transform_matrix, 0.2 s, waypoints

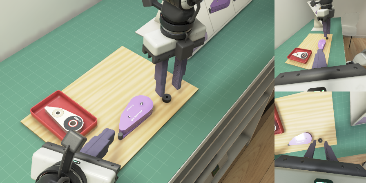R 409 -251 54, 0 0 -100, -69 -73 0, 36. L 490 -44 97, -7 -87 -49, -100 7 0, 0. Base. Camera 346 326 652, 16 -66 -73, -97 -26 3
right matrix: 0.726 -0.688 -0.001 0.409 -0.688 -0.726 0.002 -0.251 -0.002 -0.001 -1.000 0.054; gripper: 0.036
left matrix: -0.037 -0.997 -0.065 0.490 -0.486 0.075 -0.871 -0.044 0.873 0.000 -0.487 0.097; gripper: 0.000
base: 0.000 0.000 0.000

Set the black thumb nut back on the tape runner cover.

right matrix: 0.725 -0.689 -0.001 0.409 -0.689 -0.725 0.001 -0.252 -0.002 0.000 -1.000 0.037
left matrix: -0.037 -0.997 -0.065 0.490 -0.485 0.075 -0.871 -0.044 0.873 0.000 -0.487 0.097
